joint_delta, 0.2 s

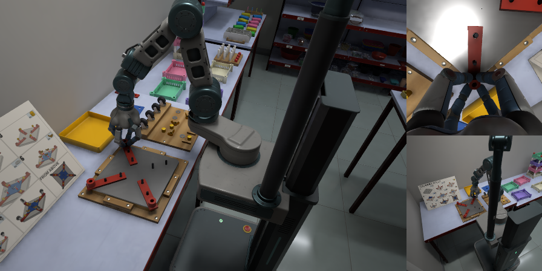R joints 18 -35 9 137 -2 29 17, 494 44 49, 8 5 -100, 100 3 8, 19, tips 0 -17 156, 19 0 157, 0 21 157, -20 0 157. Torso joints 593. Base. Camera 27 728 754, 18 -75 -63, -95 -29 9

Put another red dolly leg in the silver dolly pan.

R501499495502501502500504t500497500i503500500m500503500r497500500 B500500500
